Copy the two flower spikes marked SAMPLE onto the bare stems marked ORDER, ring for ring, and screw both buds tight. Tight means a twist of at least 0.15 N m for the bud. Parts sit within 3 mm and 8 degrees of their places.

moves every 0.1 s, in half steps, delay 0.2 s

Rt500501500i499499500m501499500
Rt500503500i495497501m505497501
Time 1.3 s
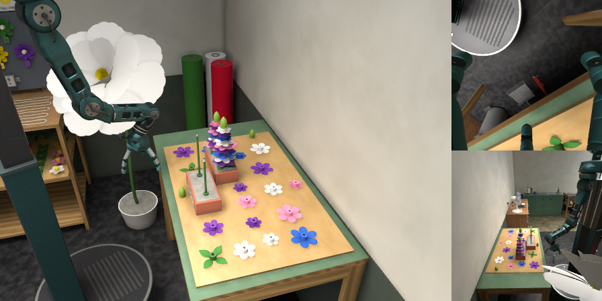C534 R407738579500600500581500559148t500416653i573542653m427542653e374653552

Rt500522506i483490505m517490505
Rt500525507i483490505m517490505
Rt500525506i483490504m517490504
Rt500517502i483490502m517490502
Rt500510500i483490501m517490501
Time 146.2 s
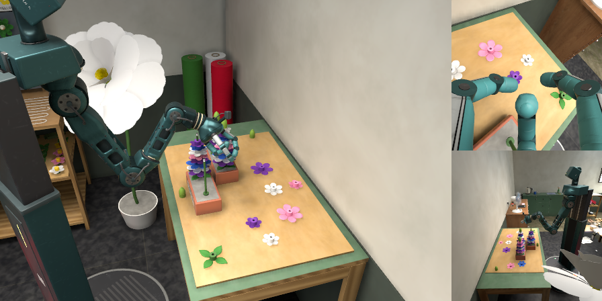C534 R504687510558565451429511430032t500478645i525515652m519489599e414699513

R578574428506488501500
R572578427506488499500
R568584428506490499500
R559592431509492498500
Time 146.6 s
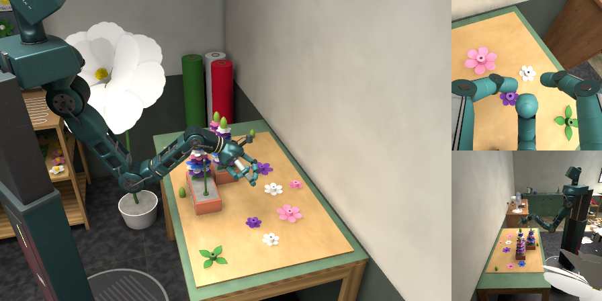C534 R520702494560567456434511426032t500478645i525515652m519489599e417699504

R550598437509494498500
R533602450507498497500
R517598465505502497500
R504582480
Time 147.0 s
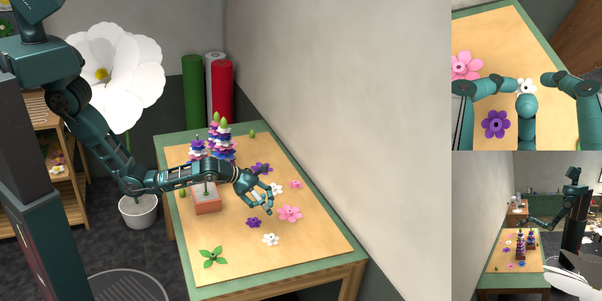C534 R532720480562569463437516424032t500478645i525515652m519489599e421697497

R498558491
R496530497
hold
hold
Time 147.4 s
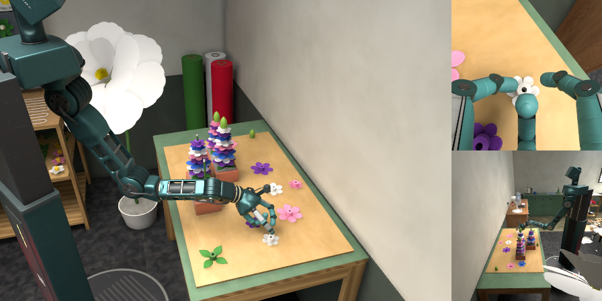C534 R533735476562569463436517425032t500478645i525515652m519489599e421696495

hold
R500500502
hold
R500500502
R500500502
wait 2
R500518498
R500536498
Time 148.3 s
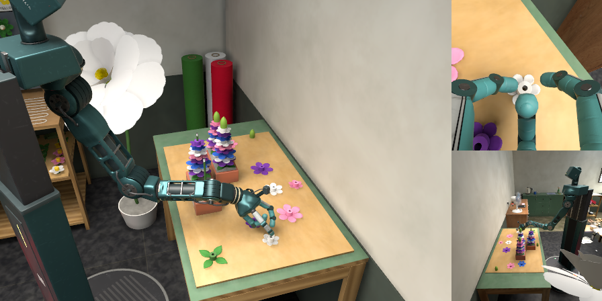C534 R533736476562569463436517425032t500478645i525515652m519489599e421697495

R500544498
R500538498
R498524498
hold
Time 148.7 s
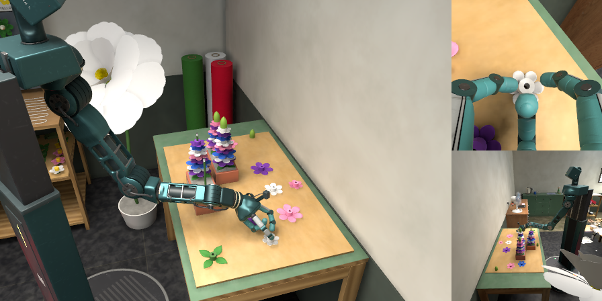C534 R533741476562569463436517425032t500478645i525515652m519489599e421696495

hold
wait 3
Rt500502500i496498501
hold
Ri496498501
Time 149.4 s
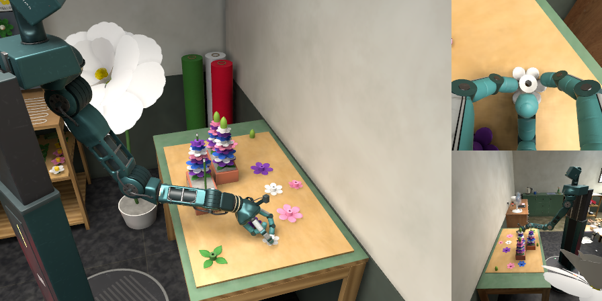C534 R533744476562569463436517425032t500478645i525515652m519489599e422696495

Ri496498501
Ri496498501
Ri496498501
Ri496498501
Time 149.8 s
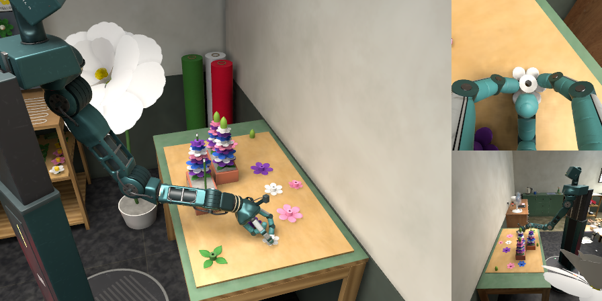C534 R533744476562569463436517425027t500480645i521512654m519489599e422696495

Rt500501499i496498501
Rt500500499i496498501
Rt500499499
Rt500498499i495497500
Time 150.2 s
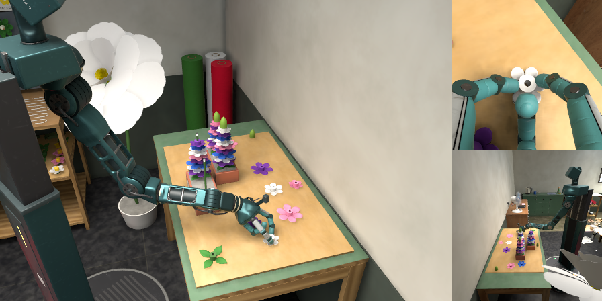C534 R533744476562569463436517425025t500480644i519511656m519489599e422696495

Ri494497499
R502496502t500501499
R502478509500498500500t500502500
R505454517500496500500t500503500
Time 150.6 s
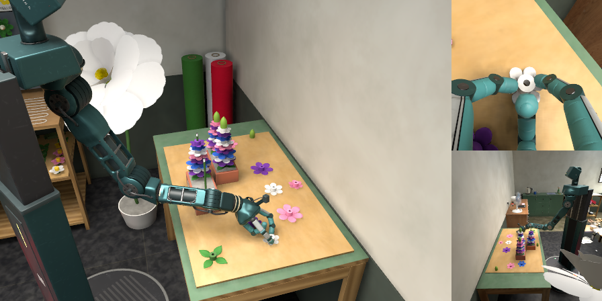C534 R533744476562569463436517425025t500478643i517510657m519489599e422696495

R499428535498494500500t500506499
R491410553496494501500t500507498
R478402569495496503500t500507497
R465402579495498503500t500505497
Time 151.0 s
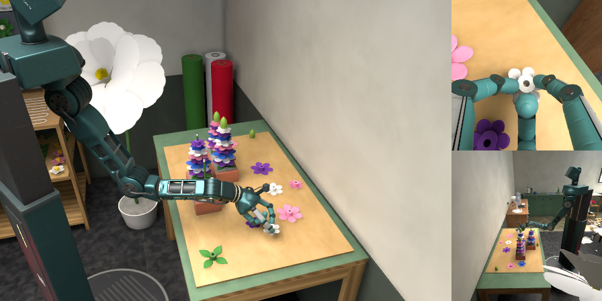C534 R533733481564569465439517423023t500480644i517510657m519489599e421697496

R452408582495502503500t500503498
R447410581496506501500
R439412577498508500500
R433412576498508498500
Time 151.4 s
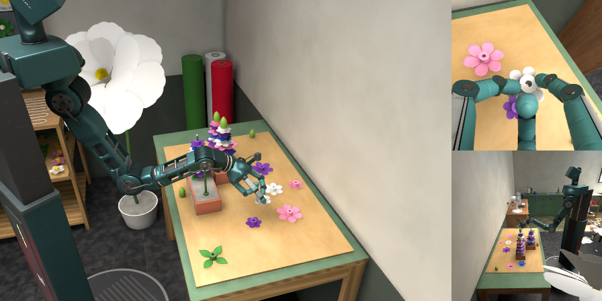C534 R527716495563569463439513422023t500482643i518511658m519489599e417699502

R427414575501510496500
R425418574501510496500
R425422576501510496500
R424426580500508498500
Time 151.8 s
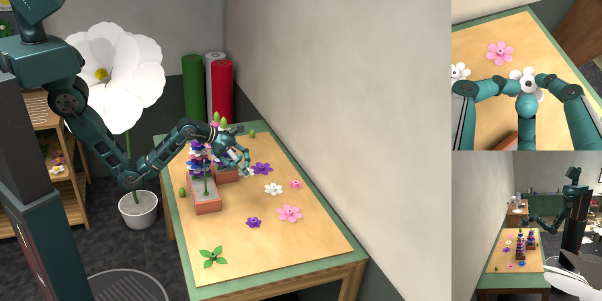C534 R511695512562567458434514426024t500482643i518511657m519489599e414700509

R419432583500508498500
R417438585500510498500
R412448588502510500500
R408460587502510500500
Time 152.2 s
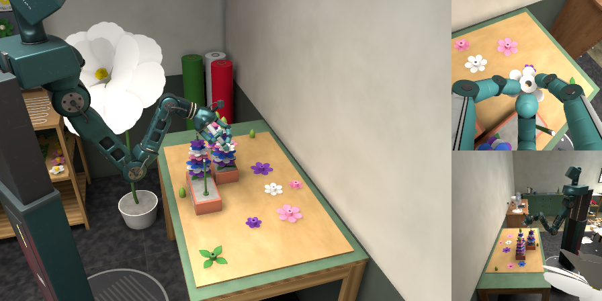C534 R497682526561566456431516430024t500482643i518511658m519489599e413698519

R410476581502510500500
R418492573502508500500
R440510551500504500500
R465524532
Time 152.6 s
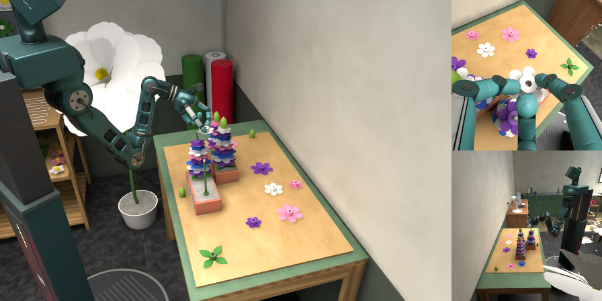C534 R476673545558566452425519436024t500482643i518511657m519489599e409695533

R487520514
R499508504500500500500
hold
hold
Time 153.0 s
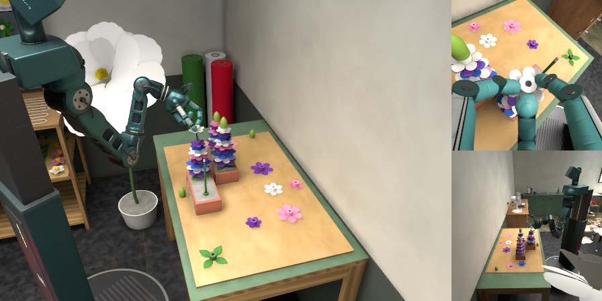C534 R469677551557566451425519437024t500482643i518511657m519489599e403696536

R500504500502500500500
R500506498506500501500
R500510498
R500512498
R500514500
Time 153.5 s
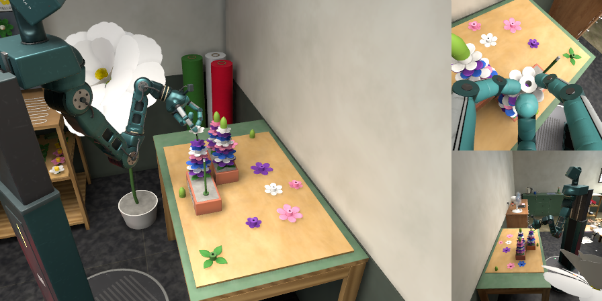C534 R469678551557567453425520437024t500482643i518511657m519489599e403696535

R500516500
hold
R500504500
hold
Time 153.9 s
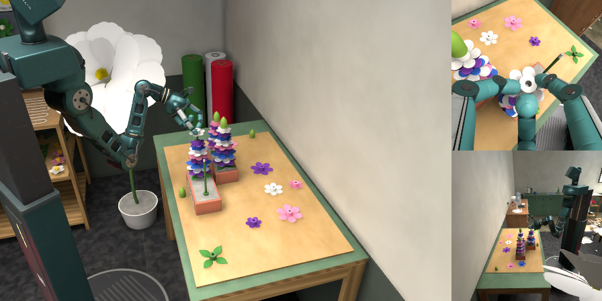C534 R469680551557568453425520437024t500482643i518511658m519489599e402697533

hold
R500504500
R498508498
R500516498
R500524500498500502500
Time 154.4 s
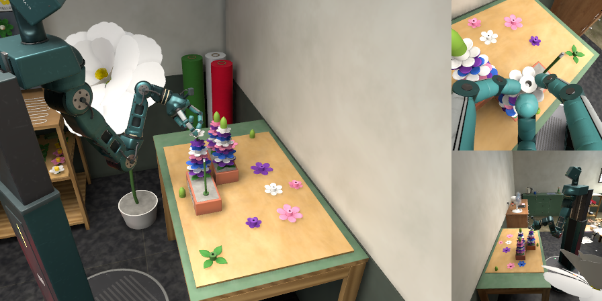C534 R469681551557568453425520437024t500482643i518511658m519489599e402698533

R500526502
R500524502498500500500
R500514502
R500506500
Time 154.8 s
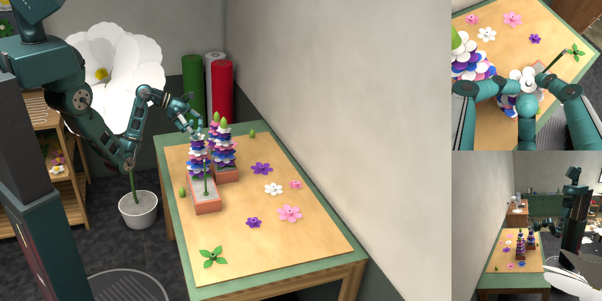C534 R469686551556568452424519437024t500482643i518511657m519489599e400699530

hold
hold
Rt500494502i504502500
Rt500492502
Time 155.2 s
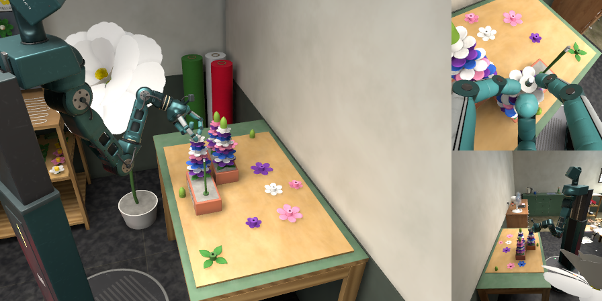C534 R469687551557567452425519437024t500482643i518511657m519489599e399700529

Rt500492501
Rt500498501i504502500
Rt500502500i504502499
Rt500503500i504502499
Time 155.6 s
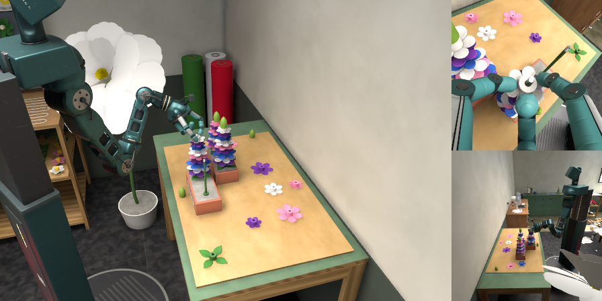C534 R469687551557567452425519437030t500475645i521512657m519489599e399700529

Ri504502499
Rt500501500i504502499
Rt500501500i504502499
hold
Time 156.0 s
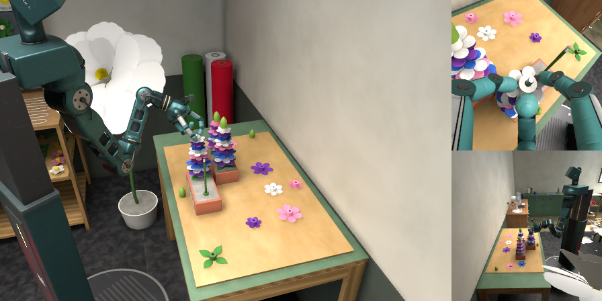C534 R469687551557567452425519437032t500477645i525514657m519489599e399700529

Ri501500499
Ri499499498
hold
Ri498499498
hold
R500498498i499499499
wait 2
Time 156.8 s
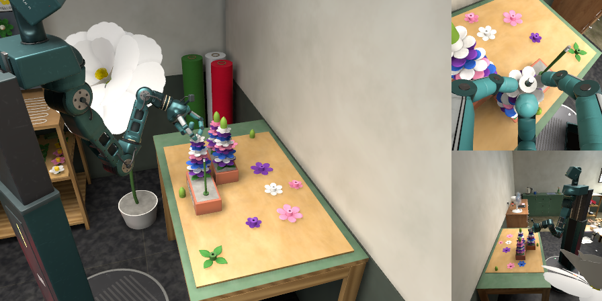C534 R469687551557567452425519437032t500478645i526515653m519489599e399700529

hold
R488482500500502500500
R479464492498504500500
R490456461498508502500
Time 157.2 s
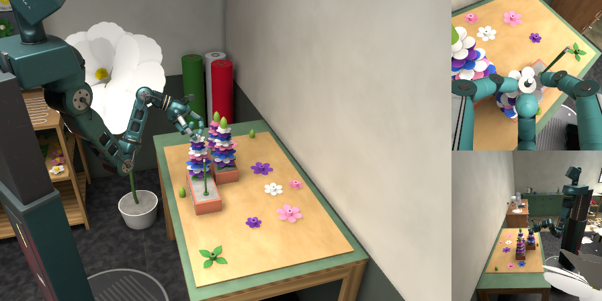C534 R469687551556567452424519437032t500478645i525515653m519489599e399700529

R509460426497512504500
R531480400497510504500
R546502387498504502500
R549522383498498502500
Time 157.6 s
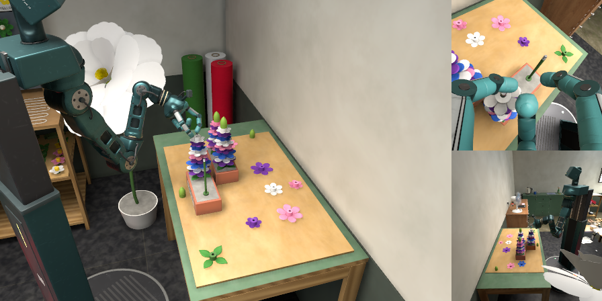C534 R468679541553567448421517442032t500478644i525515653m519489599e402698531

R544534385496496501500
R538544387496496501500
R533552390496494501500
R528560393495494503500
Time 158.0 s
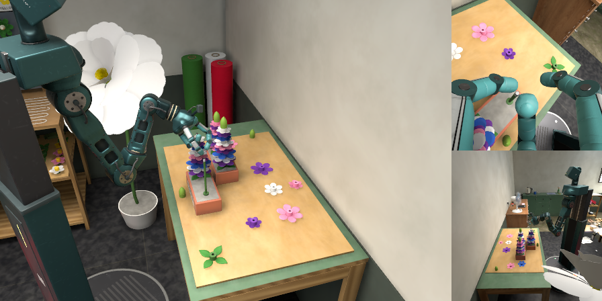C534 R478684516552567447421514441032t500478644i525515653m519489599e404702518

R526566395495492505500
R523570397496492507500
R519572398501492506500
R515574399504494503500
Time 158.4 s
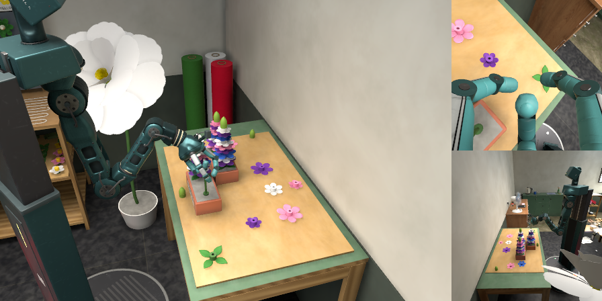C534 R483695497552567447423511437032t500478645i525515653m519489599e394705504

R508578400504494499500
R502582402507498495500
R496588409507502493500
R491590427507504493500
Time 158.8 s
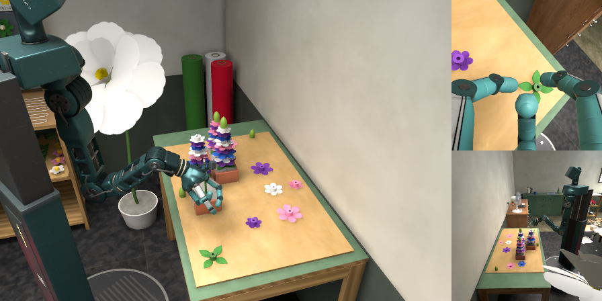C534 R486710476553569451426509434032t500478645i525515653m519489599e387706501

R488586449506506493500
R490570471
R493550486500504498500
R495528495
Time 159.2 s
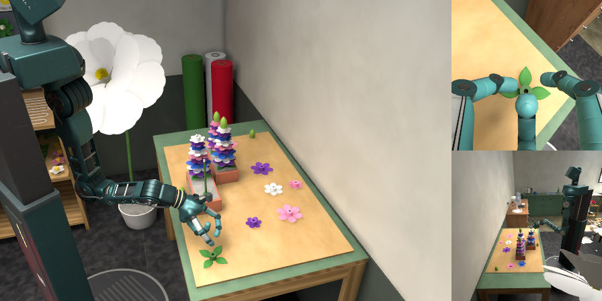C534 R485729460555569453425517436032t500478644i525515653m519489599e381706502

hold
hold
hold
hold
